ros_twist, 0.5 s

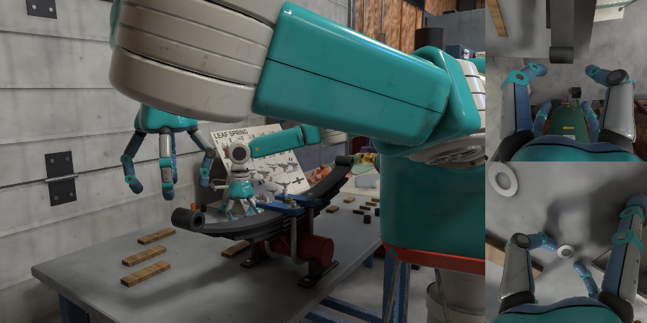R 602 -185 3, 0 1 -100, -19 -98 -1, 37, tips 0 -25 111, 95 0 110, 0 25 111, -96 0 109. L 376 367 262, -1 -1 -100, -78 -63 1, 77, tips 0 45 123, 45 0 123, 0 -45 123, -45 0 123. Base. Camera 18 755 381, 51 -84 -17, -86 -52 -3

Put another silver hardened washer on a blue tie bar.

right_twist: {linear: {x: -0.001, y: 0.000, z: -0.006}, angular: {x: 0.00, y: 0.00, z: 0.00}}
right_gripper: {position: 0.037}
right_thumb: {thumb_x: 0.000, thumb_y: 0.000, thumb_z: 0.000}
right_index: {index_x: 0.000, index_y: 0.000, index_z: 0.000}
right_middle: {middle_x: 0.000, middle_y: 0.000, middle_z: 0.000}
right_ring: {ring_x: 0.000, ring_y: 0.000, ring_z: 0.000}
left_twist: {linear: {x: 0.000, y: 0.000, z: 0.000}, angular: {x: 0.00, y: 0.00, z: 0.00}}
left_gripper: {position: 0.077}
left_thumb: {thumb_x: 0.000, thumb_y: 0.000, thumb_z: 0.000}
left_index: {index_x: 0.000, index_y: 0.000, index_z: 0.000}
left_middle: {middle_x: 0.000, middle_y: 0.000, middle_z: 0.000}
left_ring: {ring_x: 0.000, ring_y: 0.000, ring_z: 0.000}
cmd_vel: {linear: {x: 0.000, y: 0.000}, angular: {z: 0.000}}
